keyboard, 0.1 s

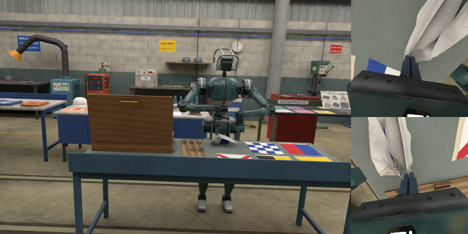R 359 559 2096, 0 100 -2, -1 -2 -100, 2. L 538 604 2093, 0 100 -1, -17 1 99, 2. Base. Camera 663, 1 20 98, 100 -3 0

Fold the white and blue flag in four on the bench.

R> r9 x2 L> d1 r8 s1 k1 e3 x2
